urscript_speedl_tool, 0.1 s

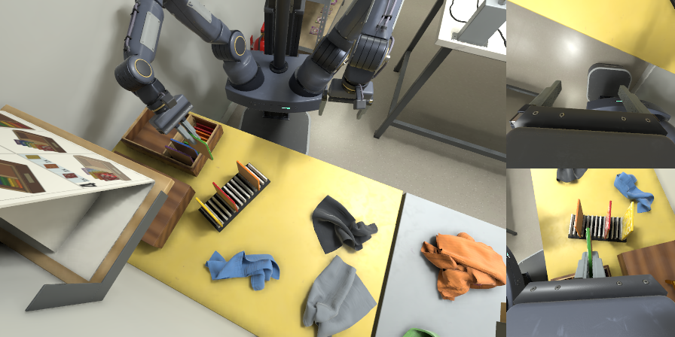R -200 598 375, 47 82 -33, -57 0 -82, 7. L 254 629 481, 0 100 0, -99 0 16, 110. Base. Camera 801, -4 91 42, 100 4 0

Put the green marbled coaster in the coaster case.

speedl(in_tool([-0.138, -0.051, -0.093, 0.17, 0.00, -0.24]), a=5) # right
rq_move(245) # right
speedl(in_tool([0.000, 0.000, 0.000, 0.00, 0.00, 0.00]), a=5) # left
rq_move(0) # left
set_base([0.000, 0.000, 0.00])
